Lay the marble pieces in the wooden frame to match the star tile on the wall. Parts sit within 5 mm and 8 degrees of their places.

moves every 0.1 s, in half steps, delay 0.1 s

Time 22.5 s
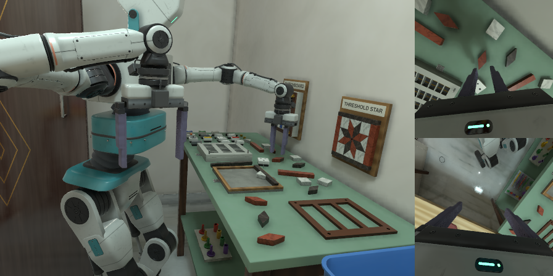C514 R472557406500600500583500556128e408506369 L582589546501600499580499440038e524509594

L510510518503510500500
L503504508
L501502502
hold
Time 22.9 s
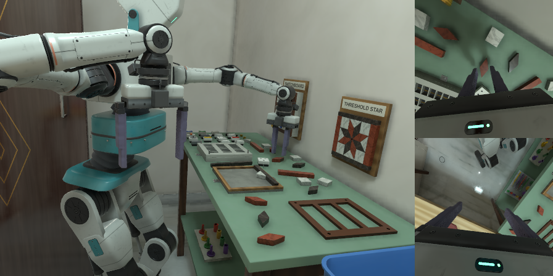C514 R472557406500600500583500556128e408506369 L584591550500600500576500435038e525510593

hold
L500500500
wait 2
L500514500
L500526500
L502524499
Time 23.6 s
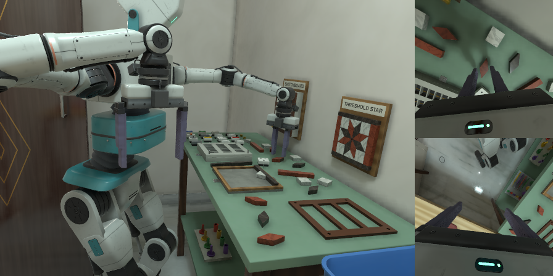C514 R472557406500600500583500556128e409506369 L584593550500600500576500435038e525511593

L502514499500502500462e499502498
L500508500e500496497
hold
hold
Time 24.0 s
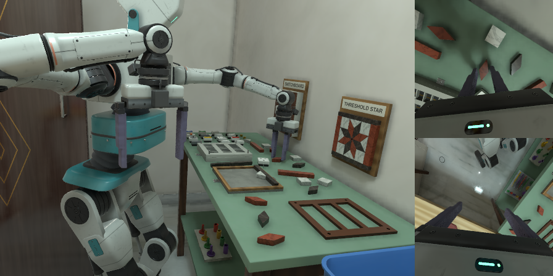C514 R472557406500600500583500556128e409506369 L584596550500600500575500434038e525512593

hold
hold
L500498500
L500488500
L500474500
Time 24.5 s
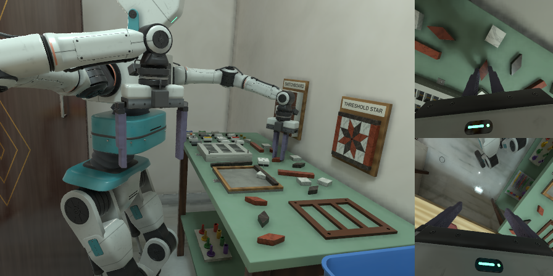C514 R472557406500600500583500556128e409506369 L584596550500600500575500434026e525512592

L500462500
L498454497
L489452484500498500500
L477454467500496500500
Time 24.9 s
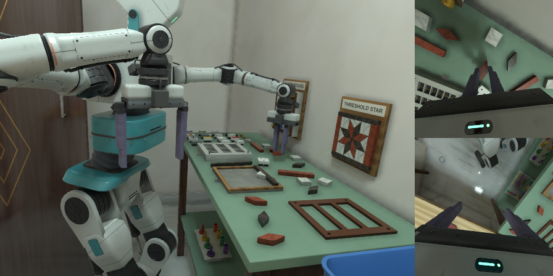C514 R472557406500600500583500556128e409506369 L584587549500600500576500435026e525509594

L461470444500496500500
L447488425500494500500e506484484
L437498410500492500500e509484474
L430500400500492503500e512490465
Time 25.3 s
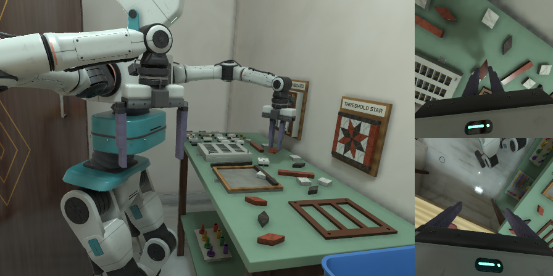C514 R472557406500600500583500556128e409506369 L574582535501600500578500438026e525505592

L426500398500492503500e515494455
L429502398498490501500e517494447
L431510402498492501500e516500442
L436522408498492501500e515506438
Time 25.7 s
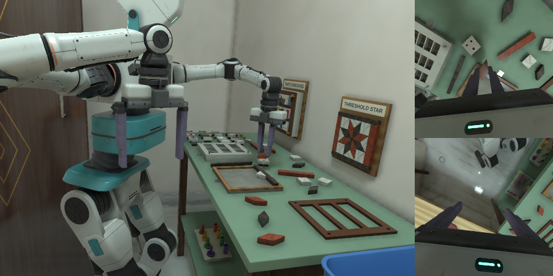C514 R472557406500600500583500556128e409506369 L558582513500600500582500443026e528503582

L448528426e511508446
L459526445500496500500
L474518467500496500500
L487510482
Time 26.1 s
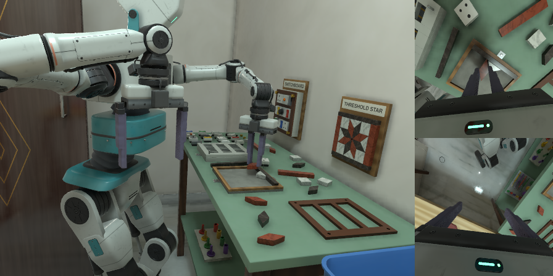C514 R472557406500600500583500556128e409506369 L548588498500600501585500447026e531504570

L495504493
hold
L502500499
hold
L500500500
hold
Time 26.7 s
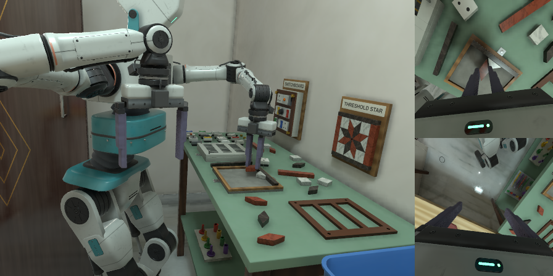C514 R472557406500600500583500556128e409506369 L547589496500600500585500447026e531505568

hold
L500510500495500493500
L500522500491500487500
L500522503489500484500
L501516502490500485500
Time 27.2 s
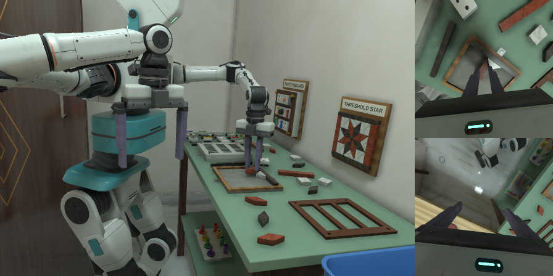C514 R472557406500600500583500556128e409506369 L547591496505600497585494447026e531506570

L502510499493500490500
L500506497497500495510
L500502500499500498507
hold
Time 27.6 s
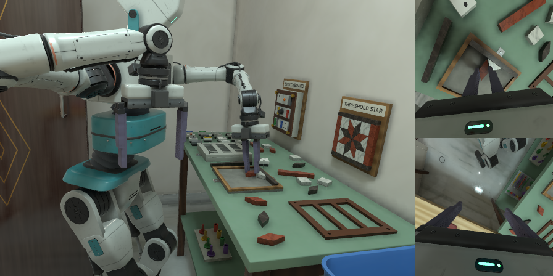C514 R472557406500600500583500556128e408506369 L547594496513599491584484448026e531507574

hold
hold
hold
L502500499
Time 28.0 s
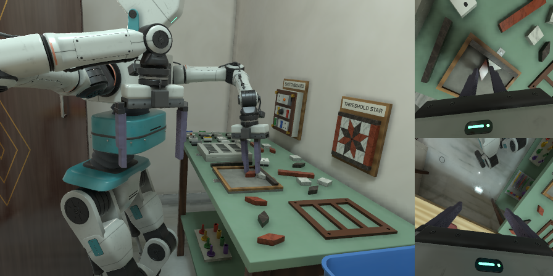C514 R472557406500600500583500556128e408506369 L547594496513599491584484448033e531507574

L505500497
L508500494
hold
hold
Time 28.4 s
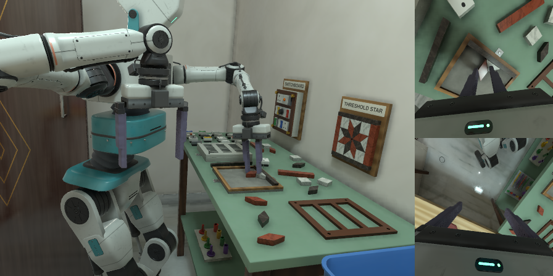C514 R472557406500600500583500556128e409506369 L548594495513599491584484448033e531507573

hold
L498490501
L501478504502500499516
L510464515503504500500
L524458527504510499500e494474519
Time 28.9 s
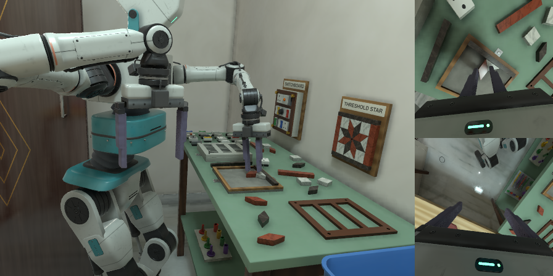C514 R472557406500600500583500556128e409506369 L548591496514599492584484448033e530506574

L542470546509518499500e493480525
L558486562512522496500e492490527
L569496574514526495500e491496533
L576496581515530494500e491500533
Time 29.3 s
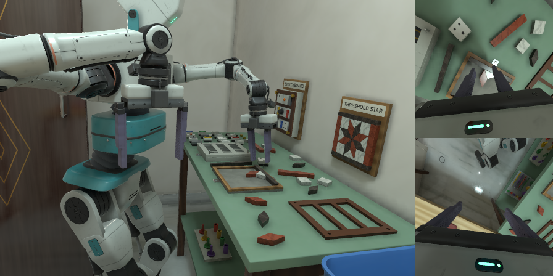C514 R472557406500600500583500556128e408506369 L557585505514599496577487437049e529502579

L577498585516532491500e490498534
L578500587516530491500
L578498584515530490500
L577498585515530490500
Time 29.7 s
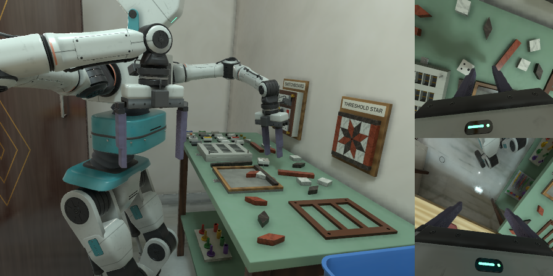C514 R472557406500600500583500556128e408506369 L574584524519598503559491420049e527502587

L577498585514530488500
L577500583512530486500e488500528
L575508579511528488500
L569514574509526489500
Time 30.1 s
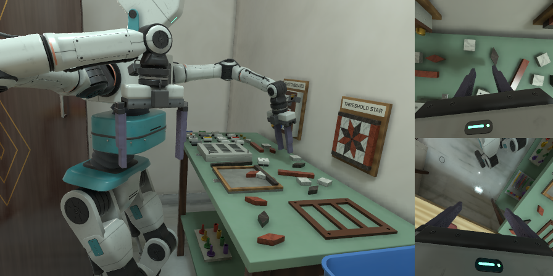C514 R472557406500600500583500556128e408506369 L591584543529596508539496408049e524503593

L556522563508522490500
L542524546506516491500
L527518528505510494500
L515510514502506496500
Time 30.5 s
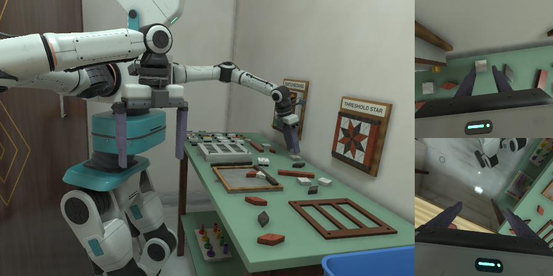C514 R472557406500600500583500556128e408506369 L604589557536593508523499403049e522507597

L506504505
hold
hold
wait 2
L500516500
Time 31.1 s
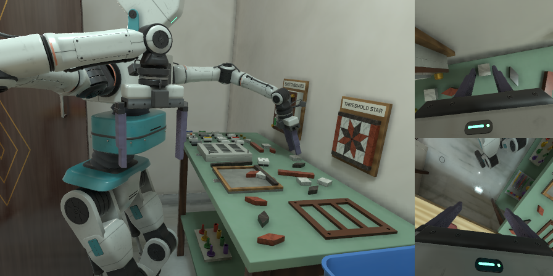C514 R472557406500600500583500556128e409506369 L606590559538592508520500402049e522508598

L500530500
L500528500
L500518500500500500460
L499508498500500500460
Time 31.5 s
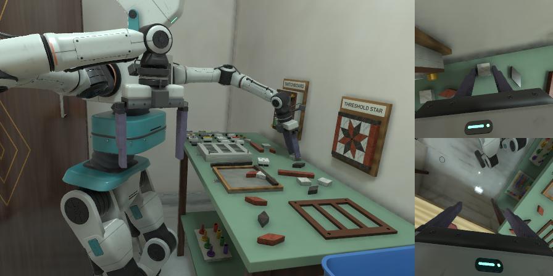C514 R472557406500600500583500556128e409506369 L606594559538592508520500402049e523510597

L500502500500500500460
L500500500500500500460
L500498500500500500490
L500488500500500500490
